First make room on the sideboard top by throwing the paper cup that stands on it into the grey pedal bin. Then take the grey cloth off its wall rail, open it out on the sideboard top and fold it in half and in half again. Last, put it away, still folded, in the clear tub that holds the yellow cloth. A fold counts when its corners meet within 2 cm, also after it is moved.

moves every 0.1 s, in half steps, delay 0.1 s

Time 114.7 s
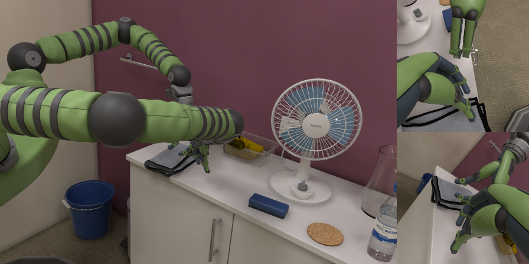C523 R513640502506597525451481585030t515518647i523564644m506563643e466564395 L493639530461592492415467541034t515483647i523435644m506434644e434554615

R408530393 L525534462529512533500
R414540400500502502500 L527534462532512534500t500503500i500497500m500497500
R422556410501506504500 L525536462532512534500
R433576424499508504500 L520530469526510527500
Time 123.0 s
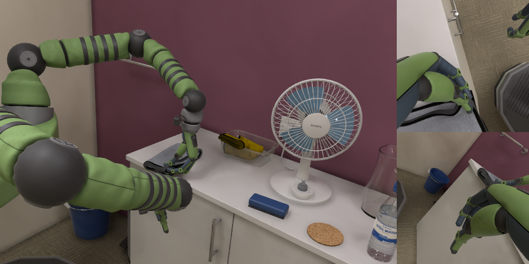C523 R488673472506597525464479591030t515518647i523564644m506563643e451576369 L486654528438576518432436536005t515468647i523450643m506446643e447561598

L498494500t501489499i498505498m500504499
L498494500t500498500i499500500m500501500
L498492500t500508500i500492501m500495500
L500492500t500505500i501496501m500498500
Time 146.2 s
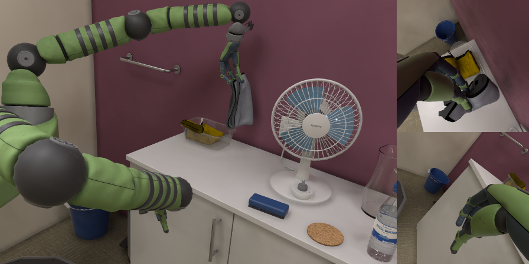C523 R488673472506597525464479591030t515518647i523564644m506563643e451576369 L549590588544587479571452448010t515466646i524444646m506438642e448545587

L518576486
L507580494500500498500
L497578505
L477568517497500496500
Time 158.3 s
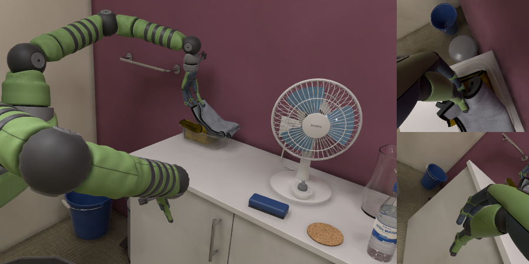C523 R491664483522593528457484589041t515513646i523570644m506570644e454568374 L514619612557579478570440463009t509465645i516444646m506438643e409546632

R518400625517484435500t500497500i500502500m500502500 L524402458502454508500
R516408625521486434500t500493499i500506500m500506500 L527404455502446508500
R518416623525488433500t500497500i500502500m500502500 L529404453500442508500
R516426623531488434500t500492499i500507500m500507500 L531408453500440510500
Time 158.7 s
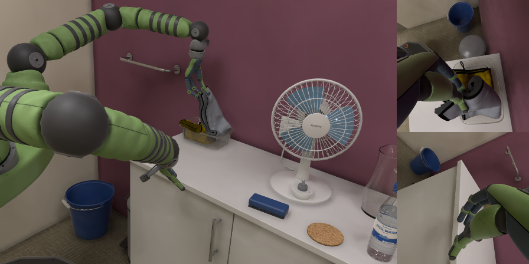C523 R496648503550578539446493584054t515507646i523575644m506575644e459556385 L518604607557582493580443481009t508465645i516444647m506438643e417539624

R515436621535488433500t500498500i500502500m500502500 L531412453500438510500
R515444621537490433500t500493499i500507500m500507500 L533420452502436510500
R517448621539490435500t500497499i500503500m500503500 L533426454502436510500
R520452623538490439500t500493498i500508500m500508500 L533434454502434510500
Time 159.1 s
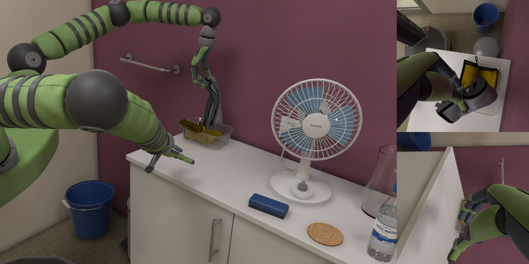C523 R500637523569548553439499579066t515500645i523581644m506581644e465555398 L523591601551585512585447509008t508464645i516444647m506438643e427535613

R523458620535488444500t500489498i500511500m500511500 L530442459500436510500
R525466619531486453500t500486501i500515500m500515500 L522458467501452506500
R529474617529486463500t501486500i500516500m500516500
R532482616525484474500t500484497i500513500m500513500
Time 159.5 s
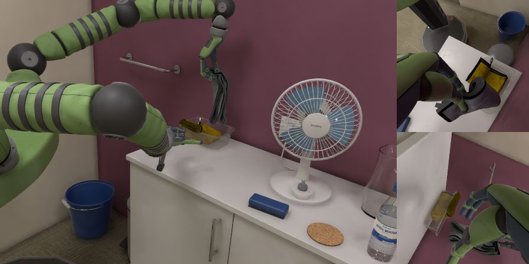C523 R505629543575516564435503576092t515489645i523596644m506596644e471568409 L527583595541587526580452535008t508464645i516445647m506438643e436535602

R534488613521482483500t500489497m500508500
R538492613518482488500
R538494611516480490500 L498498498500500500500
R538494611516480490500
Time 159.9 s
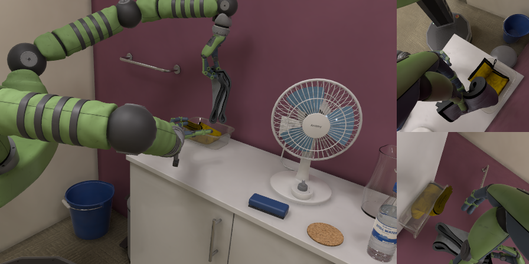C523 R510626561570501572428501570115t515476642i523606644m506606644e473578424 L527583595540587528579451537008t508464645i516445647m506438643e436535602

R535494607514480491500
R523494579511486494500
L498496498
R503498516
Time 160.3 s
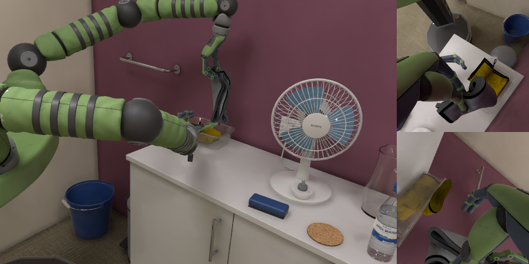C523 R515625577562492578422500562115t515476642i523606644m506606644e474579440 L527583595540587528579452537008t508464645i516445647m506438643e436535602

hold
hold
hold
hold
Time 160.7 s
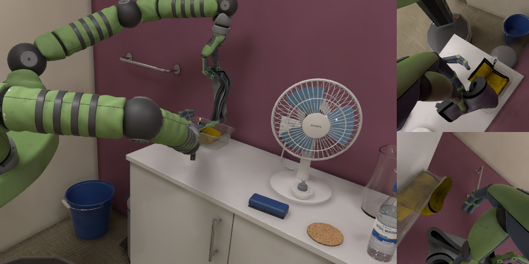C523 R516625578562492578421499562115t515476642i523606644m506606644e474579441 L527583595540587528579452537008t508464645i516445647m506438643e436535602

hold
R499496496
R499496494
hold
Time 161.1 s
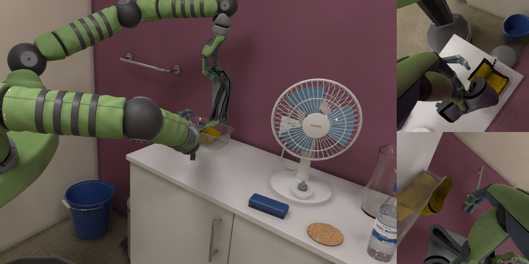C523 R516625578562492578422499562115t515476642i523606644m506606644e474579441 L527583595540587528579452537008t508464645i516445647m506438643e436535602

hold
hold
hold
hold
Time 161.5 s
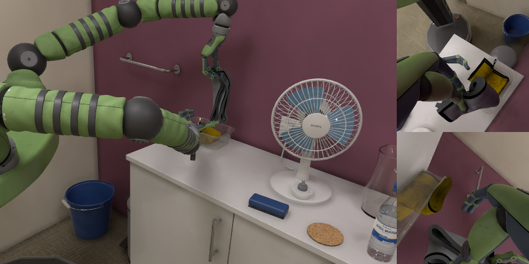C523 R516625578562492578422499562115t515476642i523606644m506606644e474579441 L527583595540587528579452537008t508464645i516445647m506438643e436535602

hold
hold
hold
hold
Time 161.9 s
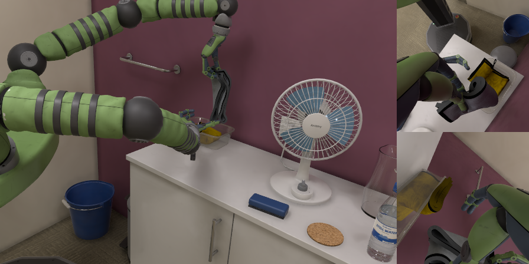C523 R516625578562492578422499562115t515476642i523606644m506606644e474579441 L527583595540587528579452537008t508464645i516445647m506438643e436535602

hold
hold
hold
hold
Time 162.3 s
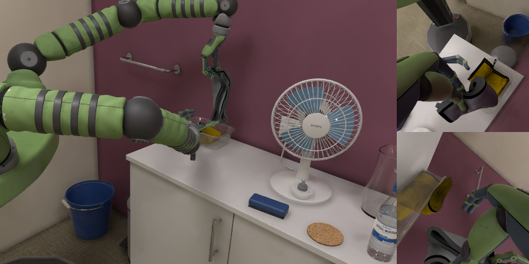C523 R516625578562492578422499562115t515476642i523606644m506606644e474579441 L527583595540587528579452537008t508464645i516445647m506438643e436535602

hold
hold
hold
hold
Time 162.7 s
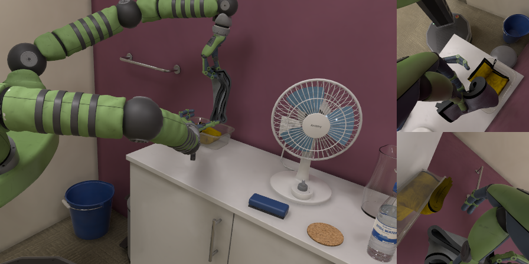C523 R516625578562492578422499562115t515476642i523606644m506606644e474579441 L527583595540587528579452537008t508464645i516445647m506438643e436535602

hold
hold
hold
hold
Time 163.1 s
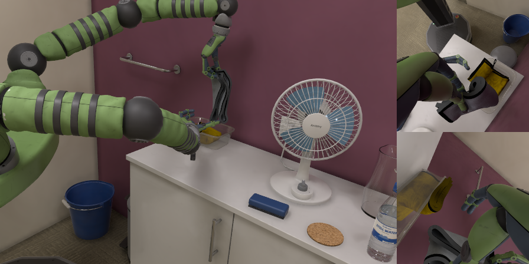C523 R516625578562492578422499562115t515476642i523606644m506606644e474579441 L527583595540587528579452537008t508464645i516445647m506438643e436535602

hold
hold
R510494510493512495500
R523490520484522491500t500502501
R529488529477530488500t500501501i500499500m500499500
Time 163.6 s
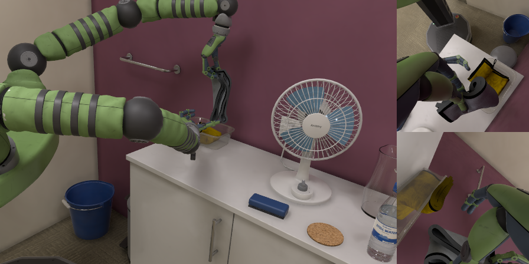C523 R518624579565493575425503566115t515476642i523606644m506606644e474579441 L527583595540587528579452537008t508464645i516445647m506438643e436535602

R529488529475532489500i500500499
R527490531476530491500t500501500i500499500
R527490531476528491500t500499500m500499500e496476548
R529492533480522492500e494464559 Le508510498
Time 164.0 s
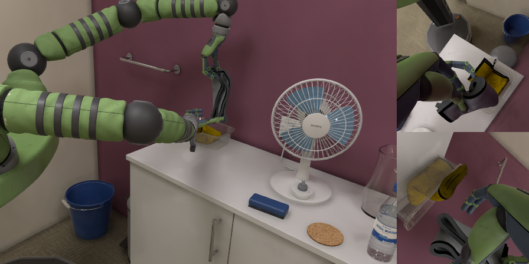C523 R523623583577498564437516576113t515477643i523605644m506605644e473581444 L527583595540587528579452537008t508464645i516445647m506438643e436535602

R537494531487516495500t500501500e493480555
R538500527491510498500t500503501i500499500
R536496523t500510503i500494501m500497500
R524496515t500503501i500498500m500499500
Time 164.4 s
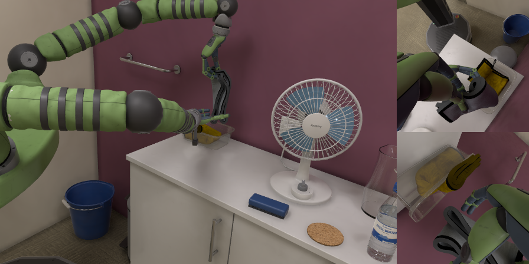C523 R529623588581500559443522579108t515481644i523603644m506604644e472578451 L527583595540587528579452537008t508464645i516445647m506438643e436536602

R514498507t500508502i500495501m500497500
Rt500496499i500502500m499500500
Rt500495498i500501499m500499500
Rt500498498i500498499m500495500
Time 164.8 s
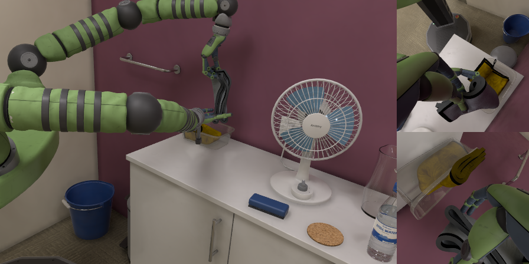C523 R531623589581500558443522579106t515481644i523602644m506602644e472580453 L527583595540587528579452537008t508464645i516445647m506438643e436536602

hold
Rt500503499i500497500
Rt500503501i500497501
Rt500509502i500492501m500497500
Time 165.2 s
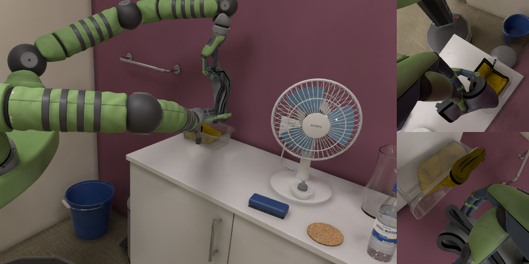C523 R532623589581500558443522579098t515484643i523597644m506597644e472580453 L527583595540587528579452537008t508464645i516445647m506438643e436536602

Rt500500501i500500499m500499500
Rt500500501i500497499m500496500
Rt500501500i500501500m500499500
Rt500507503i500495501m500498500
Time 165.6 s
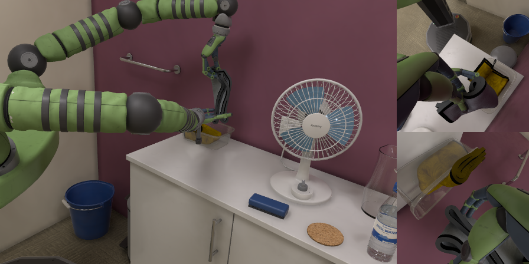C523 R532623589581500558443522579094t515485645i523594644m506594644e472580453 L527583595540587528579452537008t508464645i516445647m506438643e436536602

Rt500501499i500499500m500498500
Rt500502500i500499500m500499500
Rt500508500i500495499m500496499
Rt500502498i500497500m500497500
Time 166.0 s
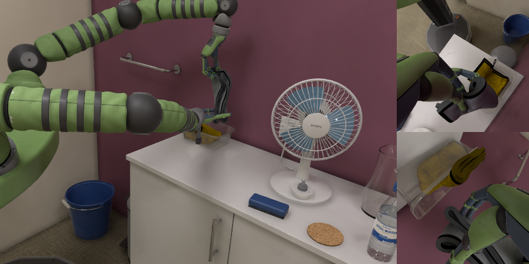C523 R532623589581500558443522579086t515491646i523591644m506592644e472580453 L527583595540587528579452537008t508464645i516445647m506438643e436536602

Rt500501498i500497500m500495500
Rt500499498
hold
Rt500502500
Rt500503501i500496500m500498500
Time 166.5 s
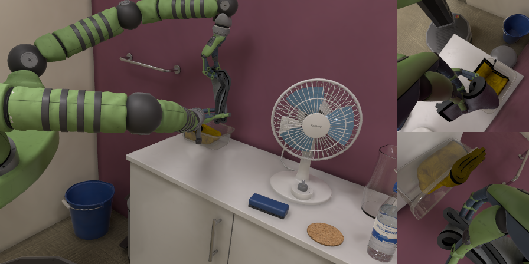C523 R532623589581500558443522579080t515492643i523588644m506587644e472580453 L527583595540587528579452537008t508464645i516445647m506438643e436536602

Rt500511503i500490499m500494499
Rt500516504i499487499m500492499
Rt500519503i499486498m500491499
Rt500516502i499489498m500491499
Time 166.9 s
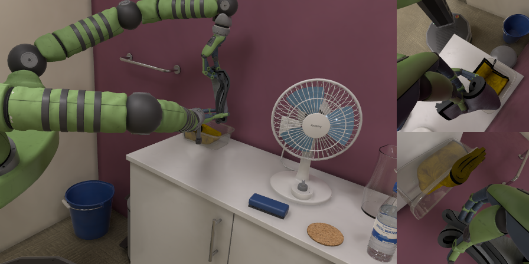C523 R532623589581500558443522579053t515508647i522574643m506579643e472580453 L527583595540587528579452537008t508464645i516445647m506438643e436536602

Rt500516501i500489498m500490499
Rt500509500i500493500m500491500
Rt500507500i500493500m500492500
Rt500501500i500496501m500494501
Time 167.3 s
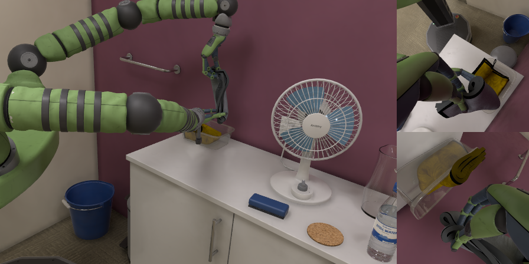C523 R532623589581500558443522579027t515523648i522563641m506567642e472580453 L527583595540587528579452537008t508464645i516445647m506438643e436536602

Rt500500499i501497500m500495500
Rt500498499i501499501m500496500
Rt500506500i500495500m500495500
Rt501510500i499492499m500494500
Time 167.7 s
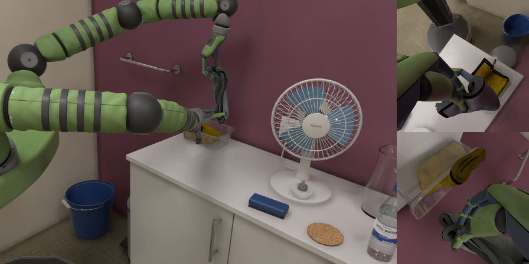C523 R532623589581500558443522579022t515523647i523559642m506561642e472580453 L527583595540587528579452537008t508464645i516445647m506438643e436536602

Rt501517499i499489497m500493498
Rt501516499i499489497m500492498
Rt501516498i499489497m500492498
Rt501516499i498489497m500492499
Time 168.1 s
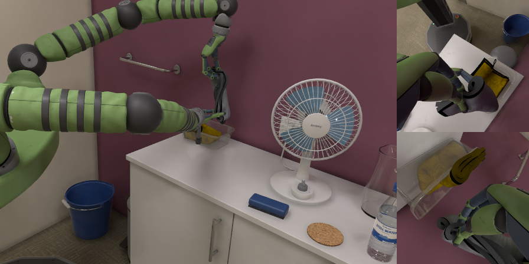C523 R532623589581500558443522579009t515530647i523553642m506556642e472580453 L527583595540587528579452537008t508464645i516445647m506438643e436536602

Rt501517498i498489496m500492498
Rt501519498i498489496m500492498
hold
Ri499489496m500493497
Rt501521498m499493497
R497496496502496500500i498489496 L501498496500502500500
R500496492502490500500e500542480 L505500493500504500500
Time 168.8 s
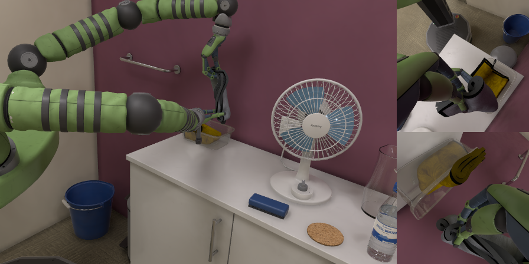C523 R531623589581500559443522579008t515529647i523550642m506553643e472581452 L527583595540587528579452537008t508464645i516445647m506438643e436536602

R512498481500490498500e499556467 L510502490500508500500
R521498475500490498500e501536477 L512502487500510500500
R521502471500488498500e503508485 L514502487500512500500
R524504466497480496500e502450502 L521504483500516500500
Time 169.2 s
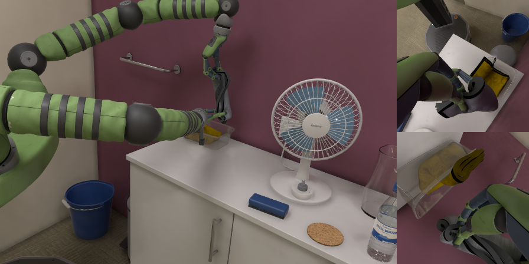C523 R533623587578500563439522576008t514529647i522550642m505553643e472587448 L529583594541587526581452533008t508464645i516445647m506438643e438537600

R530506457495470495500m500492497e501408522 L528506478500524500500
R534506450488466492500e498398539 L530512477500530500500
R534508448483466489500 L525520484502534498500
R527506455476472485500t502521498i498489495 L514528497502536498500
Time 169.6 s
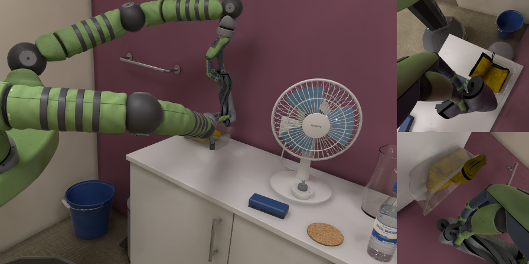C523 R538625582568499573430526566007t514529647i522550643m506553643e472574452 L534585591544587520585452523008t508464645i516444647m506438643e441539596

R515510466471480479500i498488495 L498534511501538496500
R507512476466486474500 L486540523501538496500
R504514481463490471500 L478542529499538494500
R503514483463490471500t501521498 L476544532499538494500
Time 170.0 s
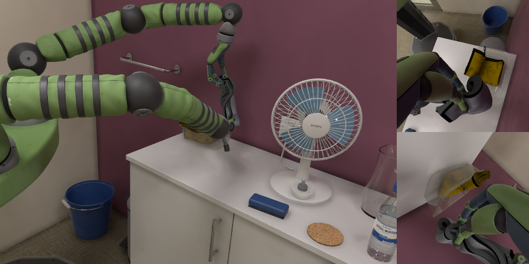C523 R540627577559504580426543552007t515530647i522550643m506553644e471565456 L535590592549586512587450505008t509465645i516444647m506438643e438540602

R501516485463490471500 L474546532499538494500
R499514486463490471500 L474548532499538496500
R496514489461490471500 L472548534499538496500
R492510491461490471500 L471550535499536496500
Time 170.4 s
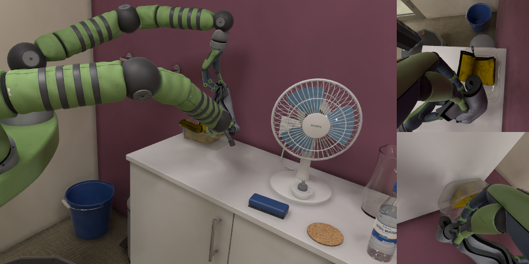C523 R540630575556511582432563538007t516530647i522550643m506553644e468557462 L531598597553585501585448488009t509465645i516445647m506438643e432541612

R491510496461490471500 L467552538499534494500
R487508499461490471500 L465556538499532494500
R486506501462490473500m500492497 L463558538499532494500
R484506503462488473500e450460584 L463560538497532495500
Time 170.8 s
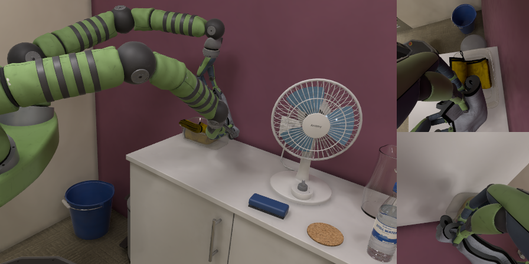C523 R539633575553519582442579519006t516530647i522550643m506552644e463549470 L527607603554584491580446473009t509465645i516445647m506438643e424543620

R485504505462488473500e440462592 L463560538497532495500
R485504505462488473500m500492496 L464560540497530495500
R485502505462490473500t500521498 L462558541497530495500
R488500502469492480500 L470546531499524494500
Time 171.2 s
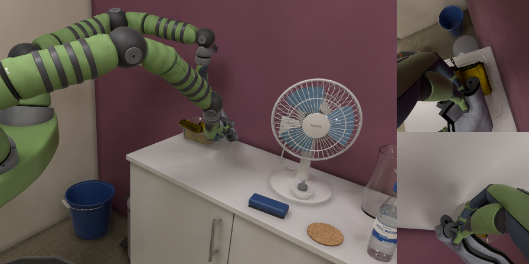C523 R536635576551529581453588498006t517530647i522550643m506552644e455544483 L521616609554582480573443461009t510465645i516445647m506438643e417547628

Ri498487495 L479528519
R496498499491498494500
hold
Rm500492496
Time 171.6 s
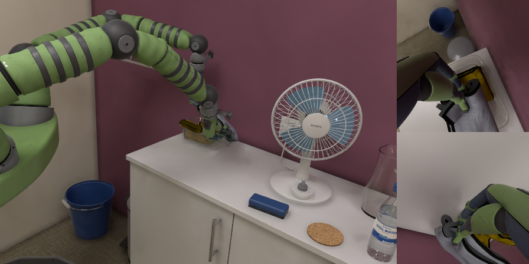C523 R535635576551534579459591487005t517530647i522550643m506552644e451542488 L519621611554581475568441456009t510465645i516445647m506438643e414548630

hold
hold
hold
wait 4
R497496507491494496500e482512530 L489510506498504498500e492518512
